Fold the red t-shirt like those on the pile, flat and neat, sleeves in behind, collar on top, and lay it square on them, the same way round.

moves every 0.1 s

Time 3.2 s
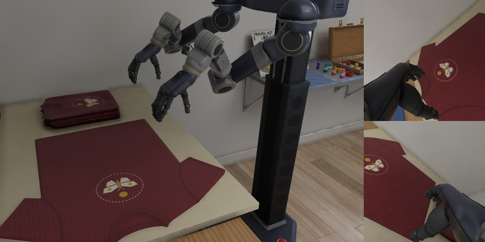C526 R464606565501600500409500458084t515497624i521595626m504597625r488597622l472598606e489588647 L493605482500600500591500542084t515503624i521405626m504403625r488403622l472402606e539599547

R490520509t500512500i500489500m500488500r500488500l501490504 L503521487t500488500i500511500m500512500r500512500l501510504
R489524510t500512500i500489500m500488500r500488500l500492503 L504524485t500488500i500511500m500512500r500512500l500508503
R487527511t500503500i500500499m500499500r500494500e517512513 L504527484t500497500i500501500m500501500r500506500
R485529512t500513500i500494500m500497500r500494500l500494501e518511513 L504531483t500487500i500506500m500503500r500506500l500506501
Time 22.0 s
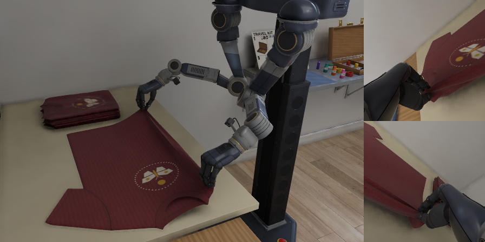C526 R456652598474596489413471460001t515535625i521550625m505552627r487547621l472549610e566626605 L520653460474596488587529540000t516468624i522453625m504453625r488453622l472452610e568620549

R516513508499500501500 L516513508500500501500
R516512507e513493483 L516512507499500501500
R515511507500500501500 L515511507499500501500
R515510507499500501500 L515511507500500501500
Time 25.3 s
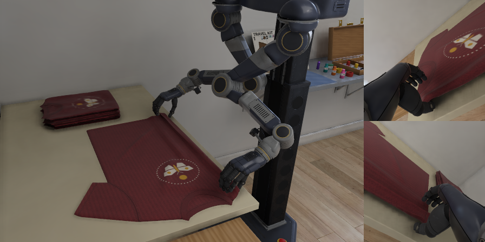C526 R478665608469594486415466461055t515512624i521581625m504581625r487581622l473583609e580617590 L542665470469594486585534539054t515488625i521419626m504419626r488419622l472416609e544606545

Rr500501500
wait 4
R501499501 L501499500
hold
R500498500 L501499501
L501499501
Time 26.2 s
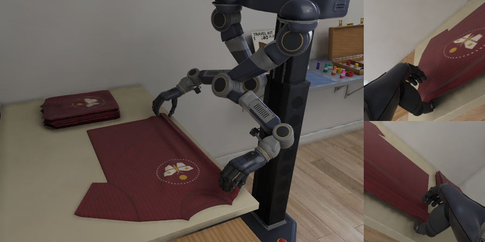C526 R478665608469594486415466461054t515512624i521581625m504581625r487582622l473584609e580617590 L542665470469594486585534539054t515488625i521418625m504418625r488418622l472416609e544606545

hold
L500499500
R501499501 L500498500
hold
R501499500
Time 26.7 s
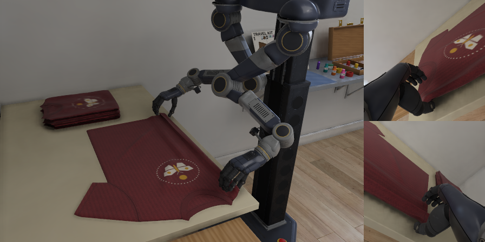C526 R478664608469594486415466461054t515512624i521581625m504581625r487582622l473584609e580617590 L541665470469594486585534539054t515488625i521418625m504418625r488418622l472416609e543606545

R501499500
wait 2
R505494498 L504494501
R508488497501500499500 L507488501
R507485498 L506484501501500499500
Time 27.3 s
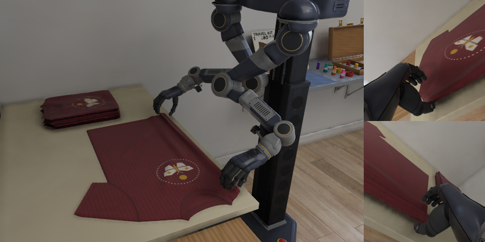C526 R480662608469594486414467461054t515512624i521581625m504581625r487582622l473584609e581616589 L543662470469594486585534539054t515488625i521418625m504418625r488418622l472416609e543606546

R503483499501500498500e500498496 L502483500501500498500
R496480498501500497500 L496480498501500497500
R490478496501500496500 L491478496502500496500
R486481494502500496500 L486480494502500495500
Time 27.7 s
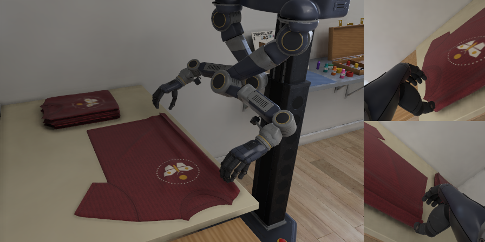C526 R478653606474596488413471460054t515512624i521581625m504581625r487582622l473584609e580617590 L541654469473596488587529540054t515488625i521418625m504418625r488418622l472416609e542604547

R483484493502500496500 L482484492502500495500
R480488491502500495500 L479488490502500496500
R476491489502500495500 L477491488502500496500
R472493487502500496500 L473493487502500496500e492494495
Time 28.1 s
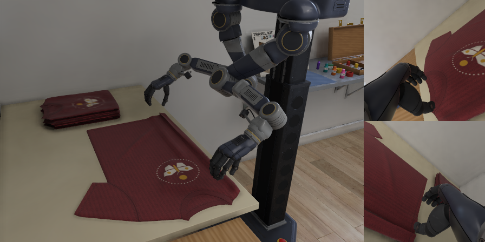C526 R469648602481598491411479459054t515512624i521581625m504581625r487582622l473584609e572623599 L532648465481598492589521541054t515488625i521418625m504418625r488418622l472416609e541602547

R470494486502500496500 L470494487501500496500e489492494
R470496486502500496500 L469496486501500496500
R469497486502501497500 L469497486502500496500
R470498486501501497500 L470499486501500497500
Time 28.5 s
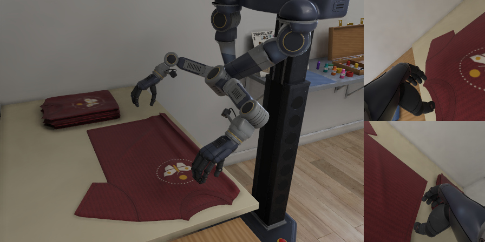C526 R455647596487599495410486459054t515512624i521581625m504581625r487582622l473584609e555629615 L518647459488599495590513541054t515488625i521418625m504418625r488418622l472416609e536599543

R471500486501500497500 L470501486501500497500e489491489
R471502486501500497500 L471503486501500497500e488490487
R471504486501500497500 L471504486501500497500e490491487
R472505486501500497500 L472505487501500497500
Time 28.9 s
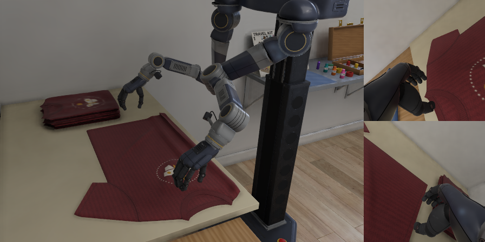C526 R442648590493600497409493459054t515512624i521581625m504581625r487582622l473584609e536628626 L505648453493600497591508541054t515488625i521418625m504418625r488418622l472416609e532595537

R474505487501500498500 L474505488501500498500
R476506489501500499500e469490509 L476506489501500498500
R478507490501500499500 L478507490
R481508491500500499500 L481508491500500499500
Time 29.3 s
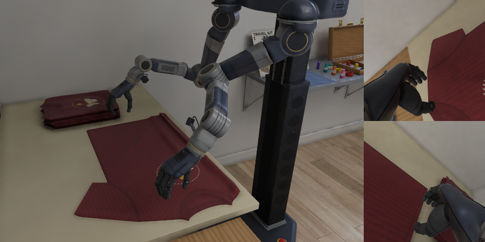C526 R430651585497600499409497458054t515512624i521581625m504581625r487582622l473584609e522623630 L493651448497600499591504541054t515488625i521418625m504418625r488418622l472416609e529593531

R483509491 L483510492
R485510493500500500500 L485511492500499499500e497497488
R487511494 L488511493e497497489
R490510495500500500500 L490510495
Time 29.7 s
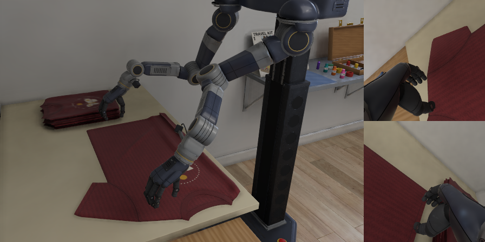C526 R423656581498600499409498458054t515512624i521581625m504581625r487582622l473584609e515620629 L486656444498600500591502542054t515488625i521418625m504418625r488418622l472416609e528592526

R492508496 L492509497
R496504498 L496505498
hold
hold
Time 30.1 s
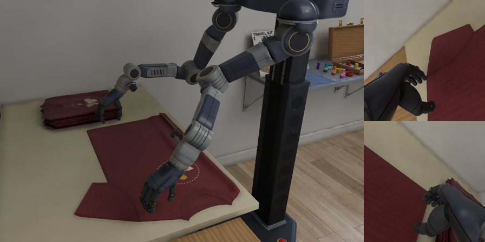C526 R420659580498600499409498458054t515512624i521581625m504581625r487582622l473584609e513619629 L483659443498600499591502542054t515488625i521418625m504418625r488418622l472416609e528593524

R501499500
L501500501
R501502500 L500502501
R501505500 L500505501
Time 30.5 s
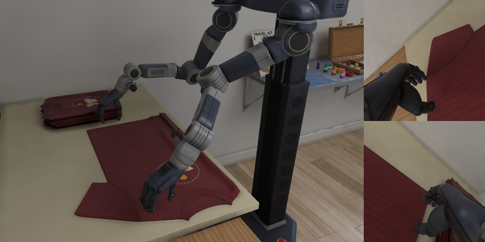C526 R420659580498600499409498458054t515512624i521581625m504581625r487582622l473584609e513619629 L483659443498600499591502542054t515488625i521418625m504418625r488418622l472416609e528593524

R501507500 L500508501
R501509499 L500510502
R500511499 L500511502
R500511500501500499500 L499511502
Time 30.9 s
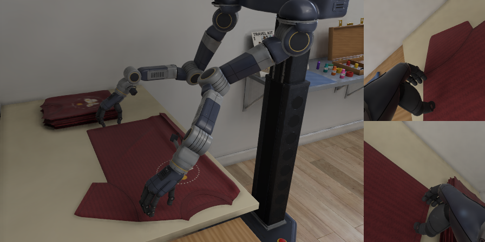C526 R420664580498600499409498458054t515512624i521581625m504581625r487582622l473584609e513620628 L483664444498600499591502542054t515488625i521418625m504418625r488418622l472416609e529595524

R500510500 L499510502
R500509500 L500510502
R501508500 L500508502
R501506500 L500506501e499499496
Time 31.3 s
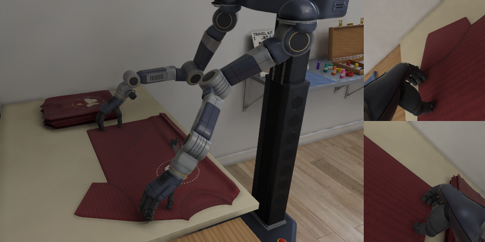C526 R420668580499600500409499458054t515512624i521581625m504581625r487582622l473584609e513619628 L482668445498600499591502542055t515488625i521418625m504419625r488418622l472416609e530597523

R501503500
Lt500499500
hold
hold
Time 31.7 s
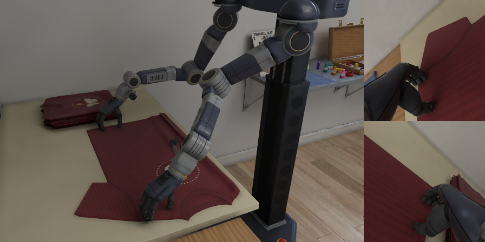C526 R420668580499600500409499458054t515512624i521581625m504581625r487582622l473584609e513619627 L482668445498600499591502542055t515489624i521418625m504419625r488418622l472416609e530596523

R502502500t500504500i500496500m500496500r500496500l500496500 Lt501495500i500504500m500504500r500504500l500504500
Rt500505500i500495500m500495500r500495500 L502503501i500505500m500505500r500505500l500505500
R503502501t500505500i500495500m500495500r500495500l500496500 L503503501i500505500m500505500r500505500l500505500
R503502501t500505500i500495500m500495500r500495500l500496500 L503503501t500495500i500505500m500505500r500505500l500505500
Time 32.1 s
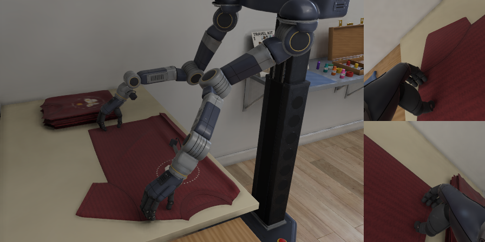C526 R420668580499600500409499458046t515515624i521576625m504576625r488577622l473579609e513619628 L483668445498600499591502542048t515486624i521423625m504424625r488423622l472422609e530596523

R503502501i500495500m500495500r500495500l500496500 L503503501t500495500i500505500m500505500r500505500l500505500
R503502501t500504500i500495500m500495500r500495500l500496500 L503503501i500505500m500505500r500505500l500505500
R503502501t500505500i500495500m500495500r500495500l500496500 L503503501t500495500i500505500m500505500r500505500l500505500
R503502501i500495500m500495500r500495500l500495500 L503503501t500495500i500505500m500505500r500505500l500505500
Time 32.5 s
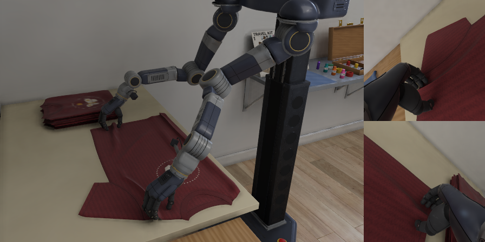C526 R421668581499600500409499458037t515518624i521570625m504570625r488570622l473574609e514620628 L483668445498600499591502542038t515483624i521429626m504430625r488429622l472428609e530596524

R503502501t500505500i500495500m500495500r500495500l500495500 L503503501t500495500i500506500m500505500r500505500l500505500
R503502501t500505500i500495500m500495500r500495500l500495500 L503503501t500495500i500506500m500505500r500505500l500505500
R503502501t500505500i500495500m500495500r500495500l500495500 Lt500494500i500506500m500505500r500505500l500505500
R503502501t500506500i500495500m500495500r500495500l500495500 L503504501t500494500i500506500m500505500r500505500l500505500
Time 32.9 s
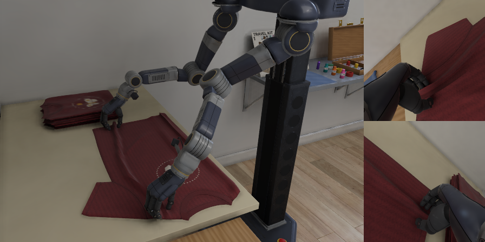C526 R422668581499600500409499458027t515522625i521564625m504564625r488564622l472567609e515620628 L484668445498600499591502542028t514479624i521436626m504436625r488436622l472435609e530597524

R503502501t500506500i500495500m500495500r500495500l500495500 Lt501494500i500506500m500505500r500505500l500505500
R503502501t500506500i500495500m500495500r500495500l500495500 L503504501t501494500i500506500m500505500r500505500l501505500
R503502501t501506500i500494500m500495500r500495500l500495500 L503504501t501493500i500507500m500505500r500505500l501505500
Rt501507500i500494500m500495500r500495500l500495500 L503504501t501493500i500507500m500505500r500505500l500505500
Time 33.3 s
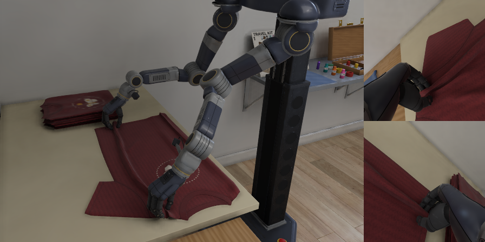C526 R422668581499600500409499458015t515528625i521558626m504557625r488557622l472560609e516621628 L485668446498600499591502542016t515474625i521443626m504442626r488442622l473441609e531597525

R503503501t500507500i500494500m500495500r500495500l500494500 L503504501t500493500i500507499m500505500r500506500l500505500
Rt500507500i500493500m500495500r500495500l500494500 L504504501t500493500i500508499m500506500r500506500l500505500
R502503501t500507499i500493499m500495500r500494500l500494500 Lt500493500i500507499m500506500r500506500l500505500
Rt500508499i500491498m500495500r500494500l500494500 Lt500492500m500506500r500506500l500505500
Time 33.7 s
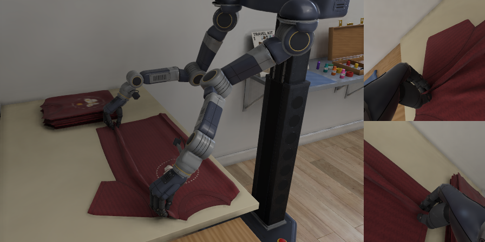C526 R423668581499600500409499458003t515534625i522552626m504552626r487550622l472553610e516621628 L485668446498600499591502542004t515468625i522450626m504449626r488450622l472448609e531597525

Rt500508499m500495500l501495500 Lt500495499i499503499m500503499l500504500
Rt500508498i499495498m500498499 Lt502483495i499508497m500505498
Rt502521493i498488496m500494497 Lt503471489i498514494m501508496
Rt503532486i497482492m501491495 Lt505464484i497519491m501511495
Rt504534484i497480491m501490495
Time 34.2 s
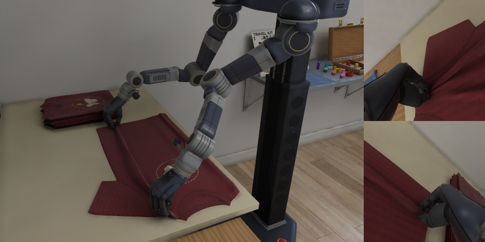C526 R423668581499600500409499458000t515535625i522551626m504550626r487547622l473549609e516621628 L485668446498600499591502542000t514466625i521451625m503451626r488452622l472451609e531597525

hold
Lt505464484
R502500501t504534484 L502502500i497518491
R503497502 L503498500501500499500
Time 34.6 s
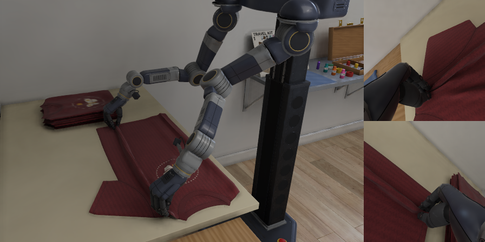C526 R423668582499600500409499458000t515536625i521550626m504550626r487547622l473549609e516621628 L485668446498600499591502542000t514466625i522451625m502451626r488453622l472451609e531597525

R503493502 L504494500
R504488502 L505490501
R506486503500500499500 L506487502500500499500
R507486503 L507485503
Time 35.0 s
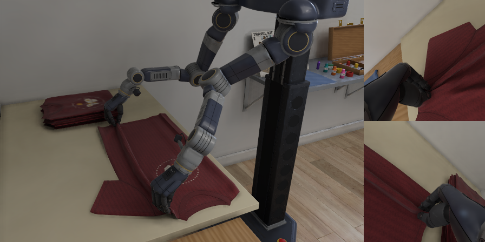C526 R424664582500600500409500458000t515536625i521550626m504550626r487548622l473549609e518622628 L487664447500600500591500542000t514465625i521450625m502451626r488453622l472451609e530596527

R507486503 L507486503501500499500
R508486503501500499500 L508487503e496493503
R509487504 L509487503
R509487504501500499500e501500505 L509487504500500499500
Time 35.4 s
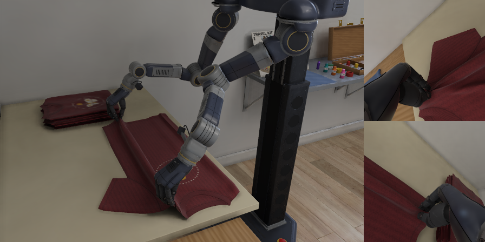C526 R428658584501600501409501458000t515536625i521550626m504550626r487548622l473549609e519622629 L490658448501600501591499542000t514465625i521450625m502451626r488453622l472451609e529594530

R510488504 L510488504
R510489505500500499500 L510490504501500499500
R509491504 L509492504
R508493503501500499500 L508493503501501499500
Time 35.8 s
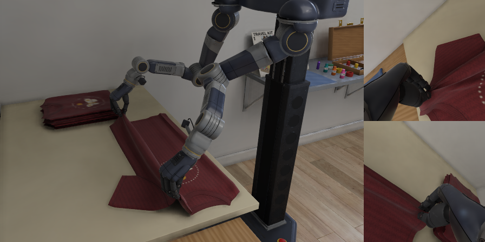C526 R432654586502600501409502458000t515536625i521550626m504550626r487548622l473549609e521623630 L494654450502600501591498542000t514465625i521450625m502451626r488453622l472451609e529593532

R506495502 L507495502
R503497501500500499500
hold
hold
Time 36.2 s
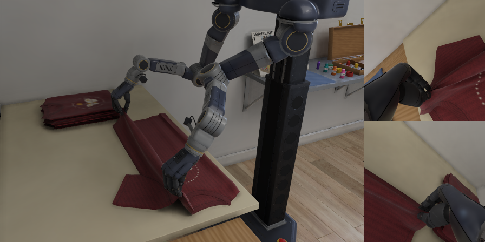C526 R433652586503600502409504459000t515536625i521550626m504550626r487548622l473549609e521623630 L495653450503600502591497541000t514465625i521450625m502451626r488453622l472451609e529593532

hold
hold
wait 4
R504496502 L504496500
R506493504 L507492501
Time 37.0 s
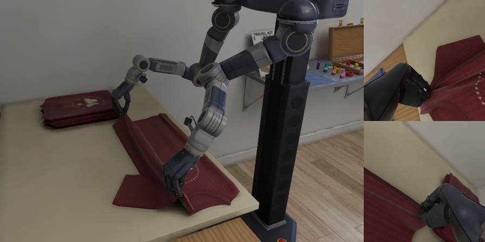C526 R433652587503600502409504458000t515536625i521550626m504550626r487548622l473549609e522623630 L496652450503600502591496541000t514465625i521450625m502451626r488453622l472451609e529593532

R508490505 L509490502500500499500
R509488505501500499500 L510489503e497494503
R510487505 L510487505
R511486505 L511486505501500499500
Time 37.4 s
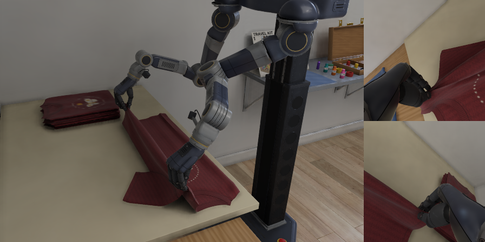C526 R437647589504600502409505458000t515536625i521550626m504550626r487548622l473549609e523623631 L500647452504600502591496541000t514465625i521450625m502451626r488453622l472451609e528591535

R513485505500500499500 L513485505
R514484506 L514485505501500499500
R515484506501500498500 L515484506
R515483506 L515483507501500498500
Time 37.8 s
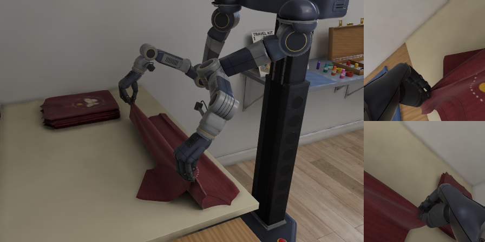C526 R443641591506600503409506459000t515536625i521550626m504550626r487548622l473549609e525624631 L505641454505600503591494542000t514465625i521450625m502451626r488453622l472451609e528590536

R515482507501500499500 L516482507
R517482507501500498500 L516482506501500499500e497493503
R518482507 L517482507501500498500e496492502
R517481508501500498500 L517482507e497494502
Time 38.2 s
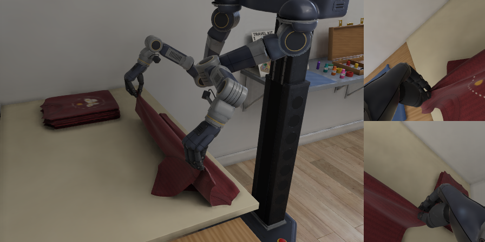C526 R450633594507600504409508459000t515536625i521550626m504550626r487548622l473549609e526624631 L512633458508600504591491542000t514465625i521450625m502451626r488453622l472451609e527588538

R517481508 L518482507501500498500e498495501
R517481508501500498500 L518482508e498495500
R518482508 L518482508501500499500e497495500
R518482507501500498500 L518482507501500498500e497495498
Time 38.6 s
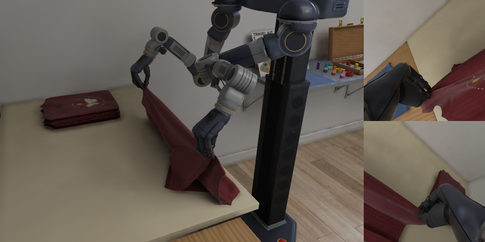C526 R457625598510599505409511459000t515536625i521550626m504550626r487548622l473549609e525624633 L520625461510599505590489542000t514465625i521450625m502451626r488453622l472451609e526586539

R518482507 L519483507501500498500e497495497
R518483508501500498500 L518483507501500498500
R518484508 L518484507
R517485507500500498500 L517485507501500499500
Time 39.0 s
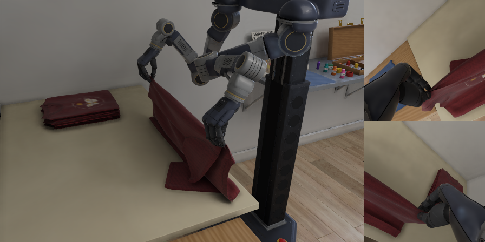C526 R465617601512599506410513459000t515536625i521550626m504550626r487548622l473549609e523623634 L528617465512599506590487542000t514465625i521450625m502451626r488453622l472451609e525584538

R516485507e493493513 L517486507501500498500
R515486507501499499500e493487529 L516487506e494487497
R516489507501499498500e495484535 L515489506501500499500e492479498
R515490507e497484532 L515490506e492477498
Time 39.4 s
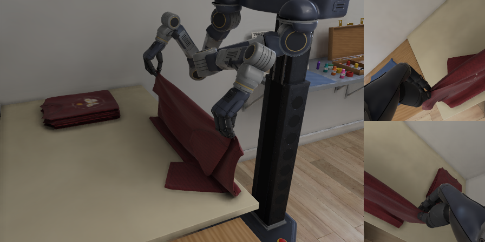C526 R472612604514599507410516459000t515536625i521550626m504550626r487548622l473549609e521618644 L534612468514599507590484541000t514465625i521450625m502451626r488453622l472451609e523578537

R514491506e498485527 L514491506e493477499
R513493505501500499500e499487522 L513493505501500499500e494478500
R512494504e499489517 L512494504e496483499
R509494503e500491514 L510495503e497487499
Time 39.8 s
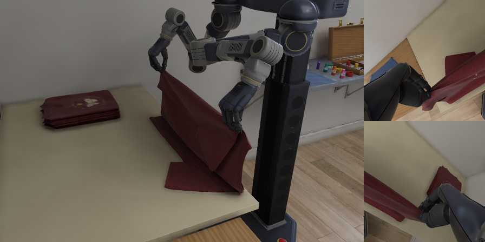C526 R477608607515599508410517459000t515536625i521550626m504550626r487548622l473549609e521612654 L540609470515599508589483541000t514465625i521450625m502451626r488453622l472451609e520569537

R506496501e500494508 L506497501e499493500
Re499498503
R501500500
hold
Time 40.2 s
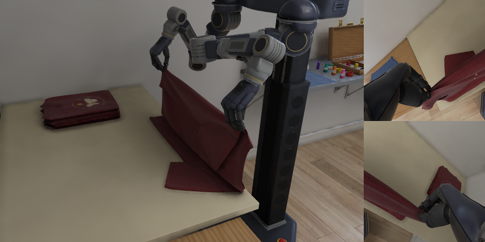C526 R478608607515599508411517459000t515536625i521550626m504550626r487548622l473549609e521611657 L541608471515599508589483541000t514465625i521450625m502451626r488453622l472451609e520568536

R501499500 L501499500
hold
hold
R502498500
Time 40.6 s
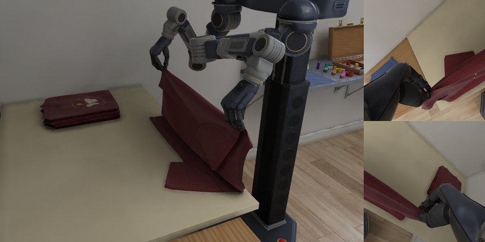C526 R478608607515599508411517459000t515536625i521550626m504550626r487548622l473549609e521611657 L541608471515599508589483541000t514465625i521450625m502451626r488453622l472451609e520568536

hold
hold
hold
hold
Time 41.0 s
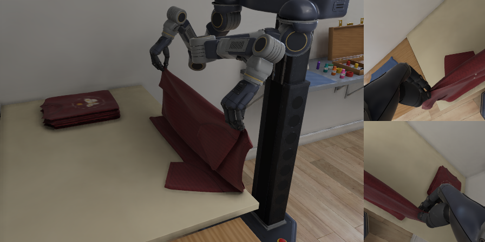C526 R478607608515599508411517459000t515536625i521550626m504550626r487548622l473549609e521611657 L541608471515599508589483541000t514465625i521450625m502451626r488453622l472451609e520568536

hold
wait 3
R499503499e502499502 L500504498e500497502
R497507498e504499504 L497507497e500495504
R496509497e504499504 L495508497e501498505
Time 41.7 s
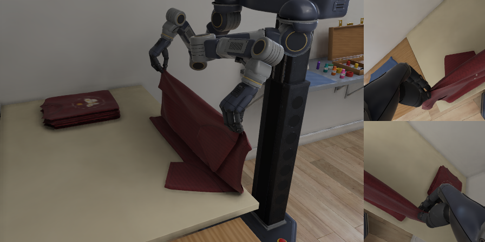C526 R477610607515599508411517459000t515536625i521550626m504550626r487548622l473549609e522611658 L540610470515599508589483541000t514465625i521450625m502451626r488453622l472451609e520566537

R495509497e504499503 L495509497e501502504
R494508497e502498504 L494510497e502504504
R493509496e501496505 L493509496e502504504
R491509495e498494506 L492509495e501504503
